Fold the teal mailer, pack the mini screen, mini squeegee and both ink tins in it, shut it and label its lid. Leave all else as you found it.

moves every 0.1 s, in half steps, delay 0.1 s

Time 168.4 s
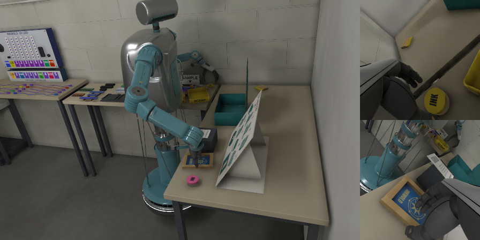C529 R497694504502600499513501599038t515520624i521574625m504573625e443612508 L535690741500600500405500532071t515496624i521410626m504410626e442645748

L500500500
hold
R498498500
hold
R498500500
hold
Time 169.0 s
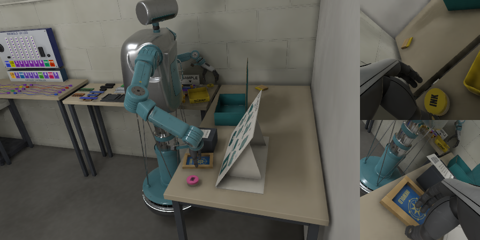C529 R497694504502600499513501599038t515520624i521574625m504573625e443612508 L535690741500600500405500532071t515496624i521410626m504410626e442645748

hold
R500510498500500502500t500503500i500497500m500497500
R500522498502500504500t500505500i500496500m500495500
R500530500502500504500
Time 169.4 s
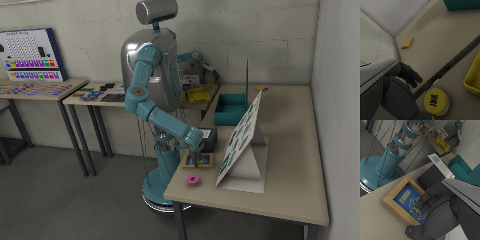C529 R497695504501600499513500599035t515522624i521572625m504572625e443613508 L535690741500600500405500532071t515496624i521410626m504410626e442645748

R500528500t500504500i500496500m500495500
R500516500t500504500i500496500m500495500
R500506500t500504500i500496500m500495500
Rt500504500i500496500m500495500
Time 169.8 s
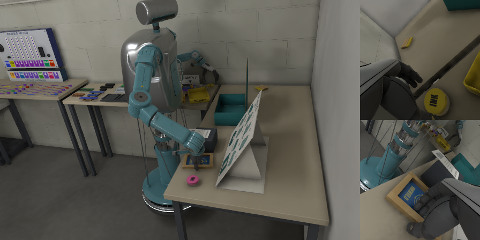C529 R497700504500600500513500599024t515527624i521567625m504565625e445619510 L535690741500600500405500532071t515496624i521410626m504410626e442645748

Rt500504500i500496500m500495500
Rt500504500i500496500m500495500
Rt500504500i500496500m500495500
Rt500504500i500496500m500495500
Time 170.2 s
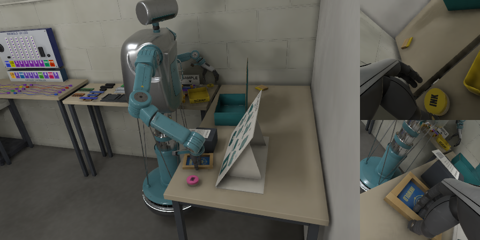C529 R497700504500600500513500599015t515531624i521563625m505559625e445619510 L535690741500600500405500532071t515496624i521410626m504410626e442645748

R500500500t500499500i500496500m499500500
Ri500496500
Ri500496500
Ri500495500
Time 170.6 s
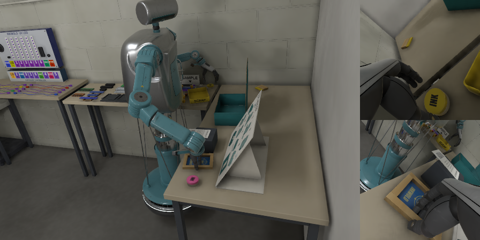C529 R497700504500600500513500599013t515530625i521558625m504559625e445619510 L535690741500600500405500532071t515496624i521410626m504410626e442645748

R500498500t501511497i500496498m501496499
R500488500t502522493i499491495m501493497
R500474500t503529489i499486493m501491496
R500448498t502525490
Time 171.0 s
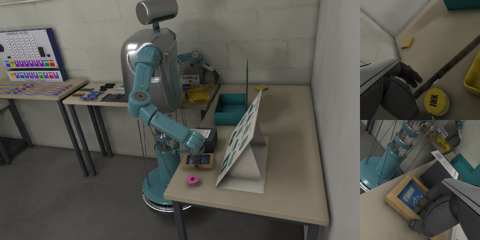C529 R497698504500600500513500599009t516533624i521557625m504558625e444618510 L535690741500600500405500532071t515496624i521410626m504410626e442645748

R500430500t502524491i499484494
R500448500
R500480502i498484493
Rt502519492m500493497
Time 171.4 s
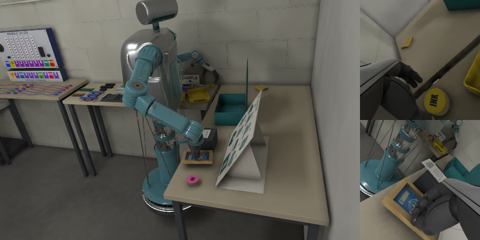C529 R497687504500600500513500599000t515544621i521551623m505552623e443606507 L535690741500600500405500532071t515496624i521410626m504410626e442645748

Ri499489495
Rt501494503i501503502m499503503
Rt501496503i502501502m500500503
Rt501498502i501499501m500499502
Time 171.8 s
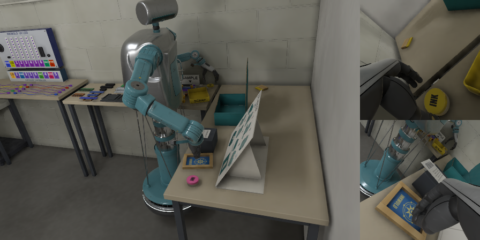C529 R497687504500600500513500599000t515542622i520554624m504552624e443606507 L535690741500600500405500532071t515496624i521410626m504410626e442645748

Rt500493501i501506500m500508500
Rt500488501i500512500m500514500
Rt500483500i500517500m500517500
Rt500486500i500514500m500514500
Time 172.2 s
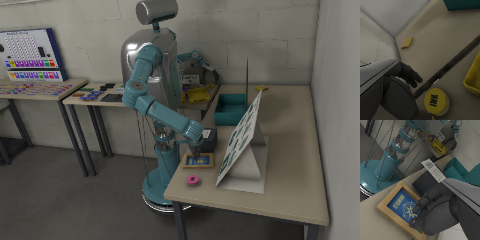C529 R497687504500600500513500599014t515532624i521562625m504562625e443606507 L535690741500600500405500532071t515496624i521410626m504410626e442645748

Ri500508500m500508500
hold
hold
hold
hold
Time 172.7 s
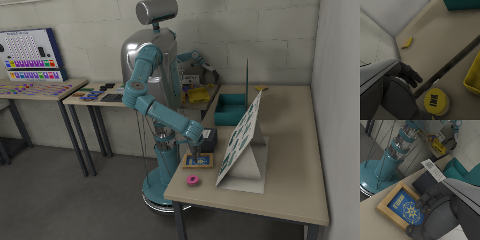C529 R497687504500600500513500599036t515521624i521572625m504572625e443606507 L535690741500600500405500532071t515496624i521410626m504410626e442645748

hold
R500502500
R500508500500498500500
R500512500
R500514498
R500514500
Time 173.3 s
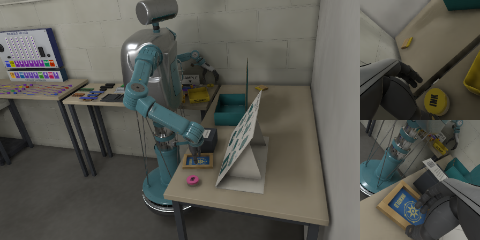C529 R497689504500600500512500599036t515521624i521572625m504572625e443608507 L535690741500600500405500532071t515496624i521410626m504410626e442645748

R500514500500498500500
R500514500
R500514498
R500514500
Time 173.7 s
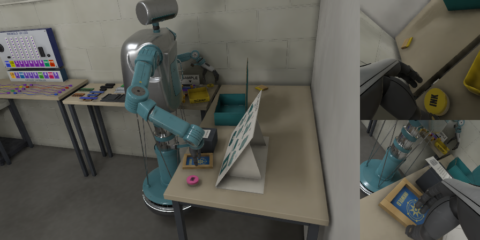C529 R497692504500600500511500599036t515521624i521572625m504572625e443612508 L535690741500600500405500532071t515496624i521410626m504410626e442645748

R500514500500498500500
R500514500
R500514500
R500514500
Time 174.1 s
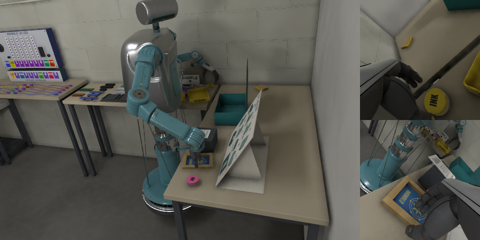C529 R497695504500600500510500599036t515521624i521572625m504572625e444615509 L535690741500600500405500532071t515496624i521410626m504410626e442645748

R500516500
R500518500
R500520500
R500518500
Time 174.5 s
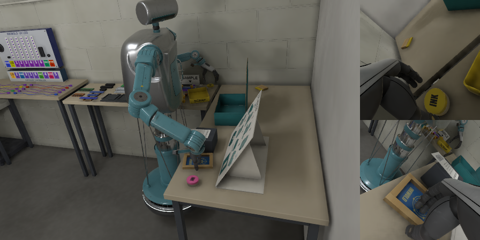C529 R497699504500600500511500599036t515521624i521572625m504572625e445619510 L535690741500600500405500532071t515496624i521410626m504410626e442645748

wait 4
Ri500500501
Rm500501501
hold
hold
Rt500504500i500496500m500496500
Rt500505500i500494500m500494500
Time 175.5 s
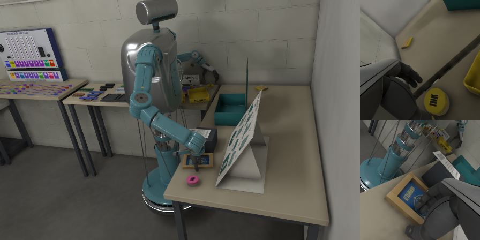C529 R497700504500600501510499599036t515521624i521572626m504572626e445620511 L535690741500600500405500532071t515496624i521410626m504410626e442645748

R500506498i500494500
Rt500504500i500494500m500494500
Rt500504501i500493500m500494500
Rt500504500i500493499m500494499
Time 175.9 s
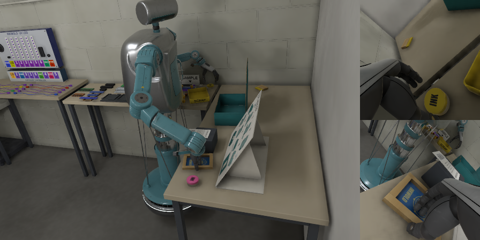C529 R497700504500600501510499599024t515527624i521566626m504565626e445620511 L535690741500600500405500532071t515496624i521410626m504410626e442645748

Rt500499500i500492499m500494500
Ri500493500m500495500
Ri500495500m500495500
Ri500495500m500495500
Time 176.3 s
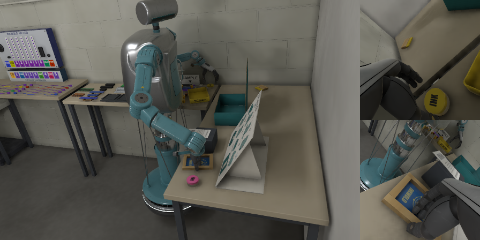C529 R497700504500600501510499599017t515525625i521558626m504558625e445620511 L535690741500600500405500532071t515496624i521410626m504410626e442645748

Ri500494500m500495500
Ri500495500m500495500
Rt501510498i500497498m500499499
Rt502520495i499493496m500497498
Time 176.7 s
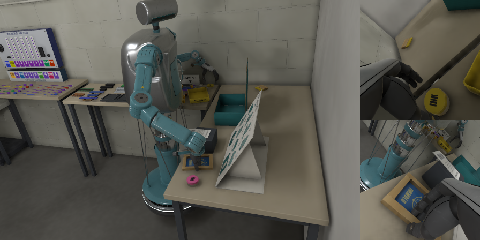C529 R497700504500600501510499599012t515524625i521551626m504552625e445620511 L535690741500600500405500532071t515496624i521410626m504410626e442645748

Rt503529490i499488493m500495496
Ri499487493m500494496
Rt502527491i498485493m501492496
hold
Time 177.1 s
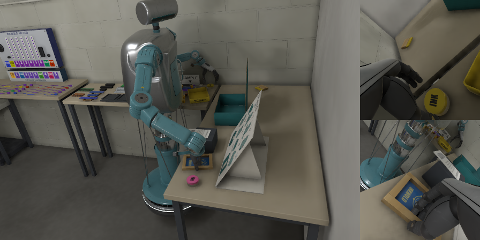C529 R497700503500600500510500599009t516529624i523552624m504553624e445620511 L535690741500600500405500532071t515496624i521410626m504410626e442645748

hold
Rt503526491
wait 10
R502498500
R502490500
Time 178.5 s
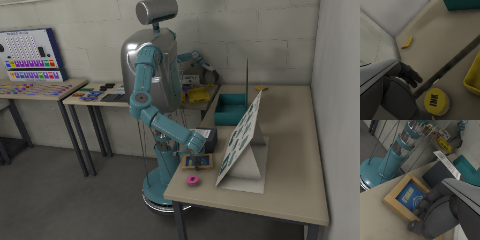C529 R497700504500600500510500599008t515529624i520552624m505553625e445620511 L535690741500600500405500532071t515496624i521410626m504410626e442645748

R502482500
R500476500
R500470500
R500464500e495458489
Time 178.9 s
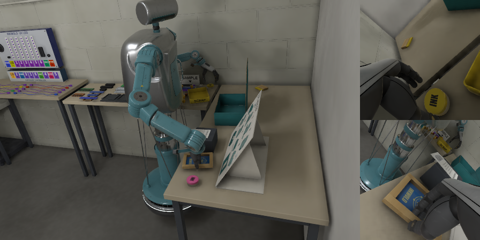C529 R497697504500600500510500599009t515529624i520552625m505553625e444618510 L535690741500600500405500532071t515496624i521410626m504410626e442645748

R500458500
R498458500
R500472500
hold
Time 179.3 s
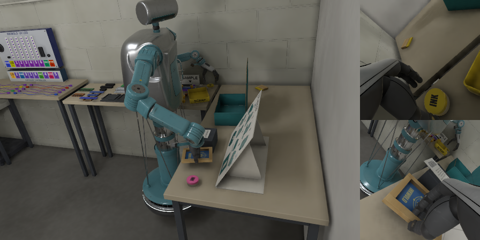C529 R497689503500600500511500599009t515529624i520552625m505553625e443608507 L535690741500600500405500532071t515496624i521410626m504410626e442645748

hold
hold
R522484501507500505500
R547466505515502510500
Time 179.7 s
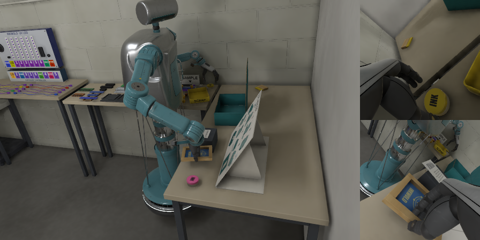C529 R497687503499600501511499599009t515529624i520552625m505553625e443607507 L535690741500600500405500532071t515496624i521410626m504410626e442645748

R562460513520502514500
R565468539518500514500
R566476567516500514500
R560484583512500513500
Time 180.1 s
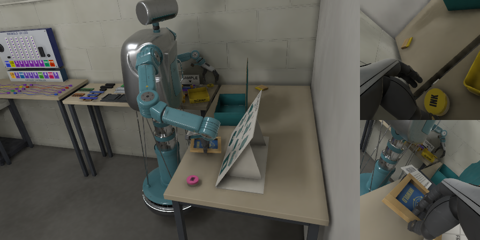C529 R510680510490599514512487598008t515529624i520552625m505553625e454620510 L535690741500600500405500532071t515496624i521410626m504410626e442645748

R553490590507500509500
R546494595505500505500
R542496598
R538496598502502502500
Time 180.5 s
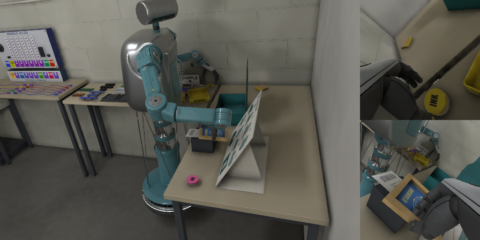C529 R521678530484597519513483598008t515529624i520552625m505553625e462626514 L535690741500600500405500532071t515496624i521410626m504410626e442645748

R536496598500504500500
R536494598
R534492601498502498500
R532492601498504496500
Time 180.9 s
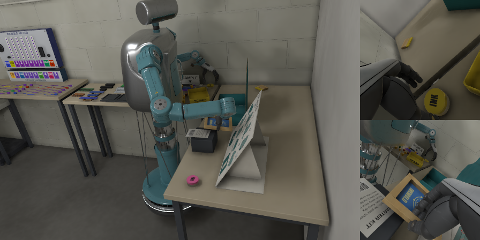C529 R529677551483597518514484598008t515529624i520552625m505553625e466632518 L535690741500600500405500532071t515496624i521410626m504410626e442645748

R530492601495504495500
R530490601495504495500
R530490601495504493500
R528494601495504493500
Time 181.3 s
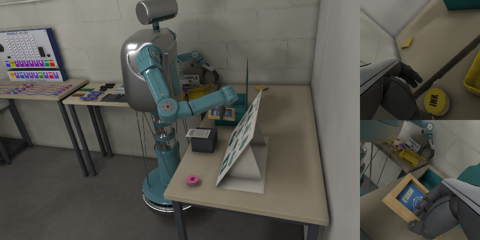C529 R535675573487598514517488598008t515529624i520552625m505553625e472637523 L535690741500600500405500532071t515496624i521410626m504410626e442645748

R526494602493504493500
R526496602493504495500
R526498604493504493500
R526498604493504493500
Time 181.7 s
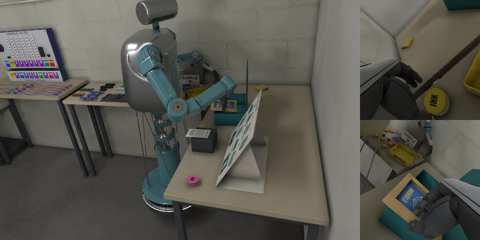C529 R541674594492599509519492598008t515529624i520552625m505553625e481642532 L535690741500600500405500532071t515496624i521410626m504410626e442645748

R524500604493504493500
R524502604493504493500
R530504599491504493500
R542508586493504493500t504526491i500485493m499490495
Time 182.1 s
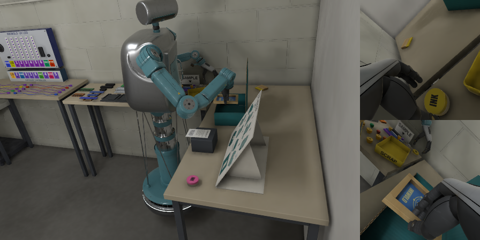C529 R547674616497600503521497598008t515529624i520552625m505553625e492645545 L535690741500600500405500532071t515496624i521410626m504410626e442645748

R552518566495504495500
R548548533498502496500i498487494m500491495
R535576506i494490496m501492496
R518596496
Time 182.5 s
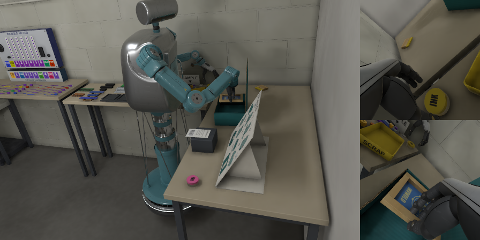C529 R557681628500600500523500597009t515529624i524552625m503553625e501645558 L535690741500600500405500532071t515496624i521410626m504410626e442645748

R505596495i497485493
R500570498t503524491i499481491
R500540498
R500516498
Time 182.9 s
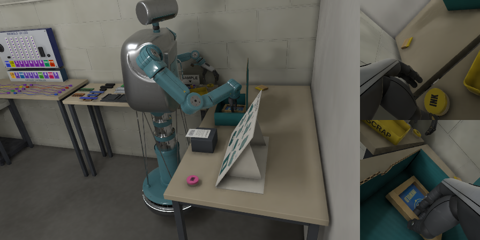C529 R559698627500600500523500597008t517530624i518554625m503553625e498649562 L535690741500600500405500532071t515496624i521410626m504410626e442645748

Rt501525491i502481491
Ri503482492
Rt500525491i501484493
hold
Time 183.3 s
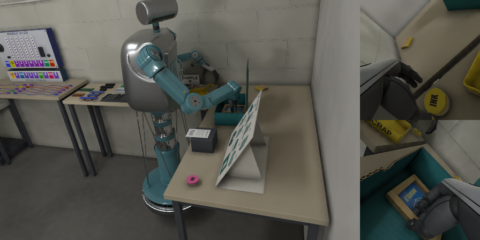C529 R559699627501600501523499597008t518530624i521553625m503552624e498650562 L535690741500600500405500532071t515496624i521410626m504410626e442645748

R500502500498500500500t499518494i501489495m501496498 L500504498t500496500i500503500m500503500e499508492
Rt501505499i502496499m500499500 L498520496t500494500i500504500m500505500
Rt501499500i501500500m500501500 L497536494i500504500
Rt500499500i500502500 L498544496t500495500i500505500m500505500
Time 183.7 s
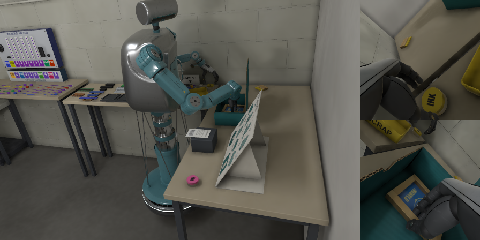C529 R559699627501600500523500597009t518528625i520554625m503552625e498650562 L535692740500600500405500532064t515492624i521413626m504414626e442646746

R498492498t500499500i500502500m500502500 L500542498t500495500i500504500m500505500
R498454498t500499500i500503500m500503500 L500526498t500495500i500505500m500505500
R500414498t500495500i500509500m500509500 Lt500496500i500505500m500506500
R499396492502500500500t499491499i501515500m500515500 Lt500496500i500505500m500506500
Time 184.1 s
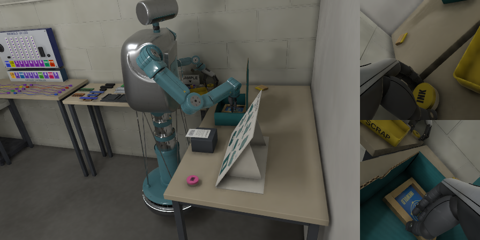C529 R558693627501600500523500597014t518527625i520556625m503555625e498649561 L534699740500600500405500532053t515487624i521419626m504419626e442648744

R496400480506502499500t498488499i501518500m501519500 Lt500496500i500505500m500506500
R490420449514504498500t498485500i501518500m501518501 Lt500501500i500505500m500506500
R482444420520504498500t498484500i501517500m501519500 Lt500496500i500502500m500501500
R478462402524506497500t499487500i501514500m500515500 Lt500489499i500504499m501502499
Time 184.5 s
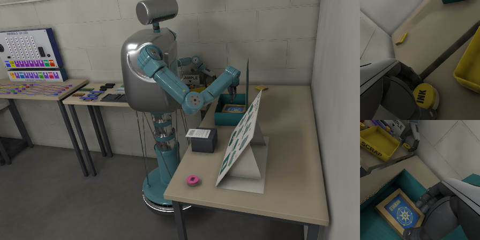C529 R557674620502600507525493597051t516512624i521578625m504577625e499645553 L534699740500600500405500532047t515487624i521424626m504425626e441648744

R478470398526506495500t500493500m500510500 Lt501482497i500507498m501503498
R476474396526506495500t500499500i500504500 Li500509498m500505498
R475476394526506497500 L500496500t501484497i500511498m500507498
R474478396524506497500 L500486500
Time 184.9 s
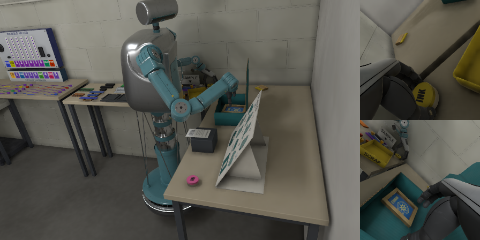C529 R552667599506597525529474592071t515503624i521589625m504590625e485645537 L534699740500600500405500532045t516483624i521423625m504424625e441648744

R472480397520506500500 L500470500i499511499
R472484397518506500500 L500444500
R470488397516508500500 L500430500
R466492399514508500500 L500452500
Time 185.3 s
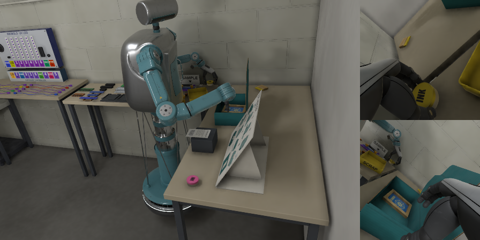C529 R546663577509592539533460586071t515504624i521589625m504590625e470642526 L534691740500600500405500532044t516483624i521423625m504424625e441646746

R464494400512506501500
R462500402508506503500
R460504402504506504500
R456508402500506504500
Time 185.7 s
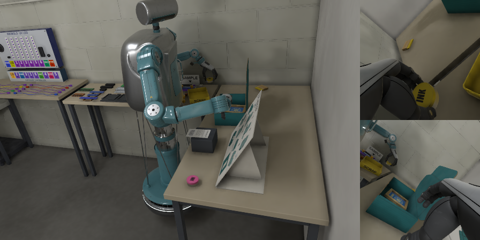C529 R538661556511588546537454580071t515504624i521589625m504590625e458638520 L534687740500600500405500532044t516483624i521423625m504424625e441645748

R454512405499508506500
R453516409497508506500
R453520409493508507500
R451524411489508507500
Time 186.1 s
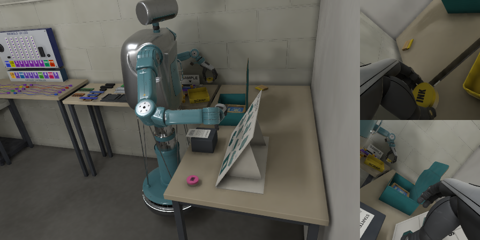C529 R528664535511589545543455578071t515504624i521589625m504590625e450633516 L534687740500600500405500532044t516483624i521423625m504424625e441645748

R449526413487506508500
R448530416485506508500
R446532418483508508500
R446534420483508508500
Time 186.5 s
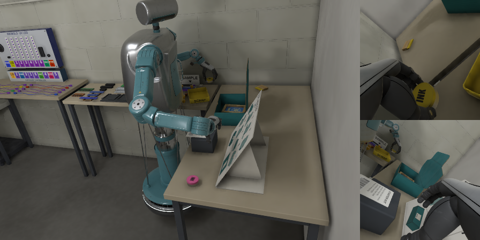C529 R517670516509593535550465579071t515504624i521589625m504590625e445628514 L534687740500600500405500532044t516483624i521423625m504424625e441645748

R446536422481508506500
R446538422479508507500e483478492
R445540424477508509500
R443542424477508509500
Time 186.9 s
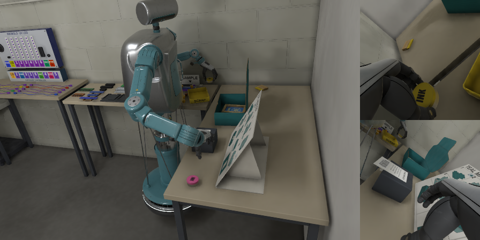C529 R505678499506598521556479580071t515504624i521589625m504590625e441624512 L534687740500600500405500532044t516483624i521423625m504424625e441645748

R443542424475508507500
R445544426475508507500
R450540433477508507500
R471524461486504504500
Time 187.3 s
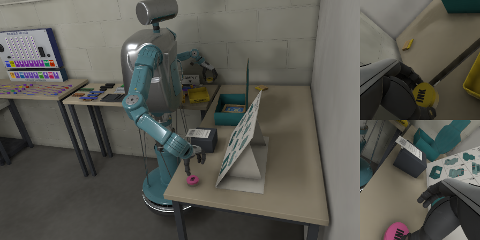C529 R493687482501600504562496579071t515504624i521589625m504590625e439622512 L534687740500600500405500532044t516483624i521423625m504424625e441645748

R490508487
hold
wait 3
L500498500
L498498502
